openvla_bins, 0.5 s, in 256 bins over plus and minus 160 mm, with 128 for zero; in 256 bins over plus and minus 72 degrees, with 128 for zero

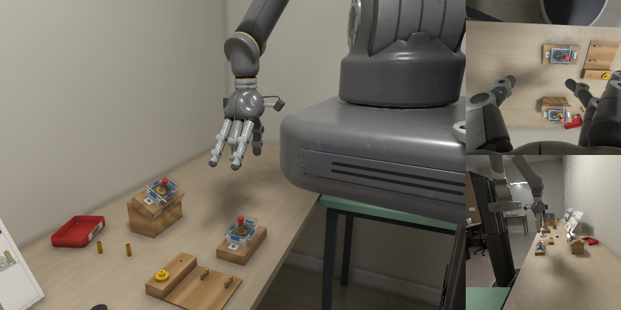R 38 -1 888, 3 96 29, -48 27 -84, 98, tips 0 -66 177, 30 124 157, 0 55 178, -30 124 157. Base. Camera 512, -3 -95 -31

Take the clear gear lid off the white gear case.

110 212 106 128 127 128 168 128 131 129 128 129 128 128 128 128 128 129 128 128 128 128
